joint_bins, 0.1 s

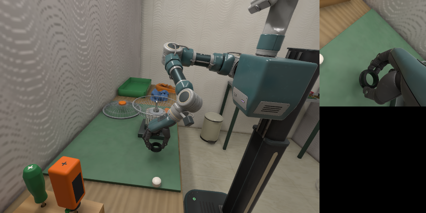R joints 96 3 -112 113 -129 81 -65, 431 142 75, 0 0 -100, 100 7 0, 34, tips 15 23 124, 24 72 125, 6 71 125, -10 40 63, -21 39 57. Torso joints 683. Base. Camera 420 621 464, 2 -91 -42, -99 -6 8

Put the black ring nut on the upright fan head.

137 137 134 134 136 120 111 51 128 127 129 129 129 128 128 129 128 128 128 128 128 128 128 128 128 128 128
